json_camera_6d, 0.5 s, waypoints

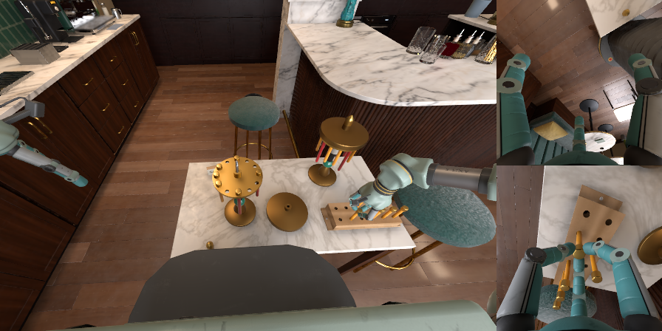R 416 166 687, -1 64 76, 14 -76 64, 14, tips 0 -15 146, 13 7 146, -13 7 145. L -417 34 363, 0 65 76, 100 -4 4, 142, tips 0 82 147, 71 -41 147, -71 -41 147. Base. Camera 760, 0 -65 -76
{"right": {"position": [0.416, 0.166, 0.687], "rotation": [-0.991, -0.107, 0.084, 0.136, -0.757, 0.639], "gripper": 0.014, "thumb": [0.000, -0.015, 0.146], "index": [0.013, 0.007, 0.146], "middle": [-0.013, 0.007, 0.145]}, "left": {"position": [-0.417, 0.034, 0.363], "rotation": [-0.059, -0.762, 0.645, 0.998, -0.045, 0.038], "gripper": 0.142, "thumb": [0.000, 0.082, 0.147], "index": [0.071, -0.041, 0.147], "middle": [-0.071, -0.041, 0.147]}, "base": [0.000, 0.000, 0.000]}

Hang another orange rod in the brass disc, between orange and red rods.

{"right": {"position": [0.413, 0.110, 0.622], "rotation": [-0.991, -0.107, 0.084, 0.136, -0.758, 0.638], "gripper": 0.000, "thumb": [0.000, -0.004, 0.140], "index": [-0.002, -0.001, 0.138], "middle": [0.002, -0.001, 0.137]}, "left": {"position": [-0.417, 0.034, 0.363], "rotation": [-0.059, -0.762, 0.645, 0.998, -0.046, 0.037], "gripper": 0.142, "thumb": [0.000, 0.082, 0.147], "index": [0.071, -0.041, 0.147], "middle": [-0.071, -0.041, 0.147]}, "base": [0.000, 0.000, 0.000]}
